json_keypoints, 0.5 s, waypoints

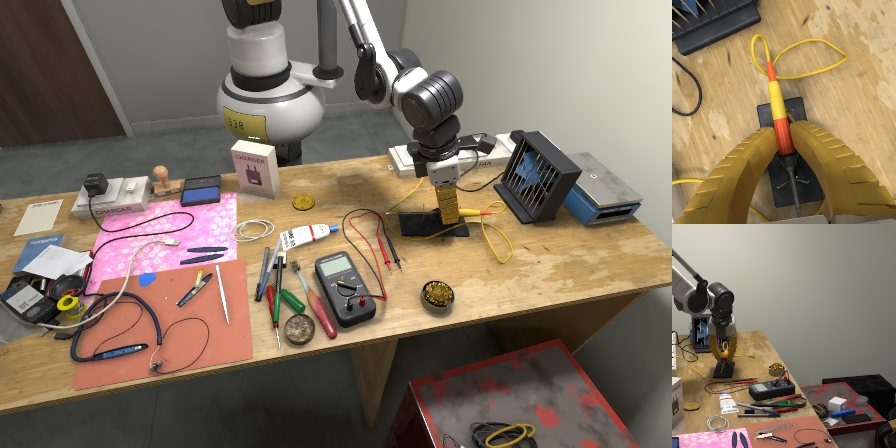R 314 616 37, -12 30 -95, 93 38 0, 16. Camera 881 610 548, -63 -28 -72, -40 92 0
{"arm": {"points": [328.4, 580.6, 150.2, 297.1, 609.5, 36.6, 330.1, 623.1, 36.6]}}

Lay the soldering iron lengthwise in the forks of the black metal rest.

{"arm": {"points": [328.3, 580.8, 155.2, 286.4, 605.2, 41.6, 340.7, 627.4, 41.5]}}
